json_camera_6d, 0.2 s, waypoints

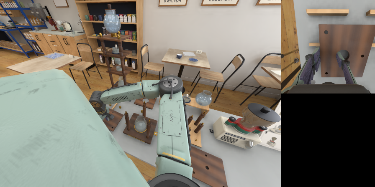R -252 203 653, -12 70 70, 38 -62 69, 46. Base. Head 48 42. Camera 615, 0 -75 -67
{"arm": {"position": [-0.252, 0.203, 0.653], "rotation": [-0.917, -0.349, 0.192, 0.380, -0.619, 0.688], "gripper": 0.046}, "base": [0.000, 0.000, 0.000], "head": [0.833, 0.730]}

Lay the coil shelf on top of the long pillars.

{"arm": {"position": [-0.236, 0.174, 0.632], "rotation": [-0.914, -0.353, 0.200, 0.387, -0.612, 0.689], "gripper": 0.038}, "base": [0.000, 0.000, 0.000], "head": [0.830, 0.730]}
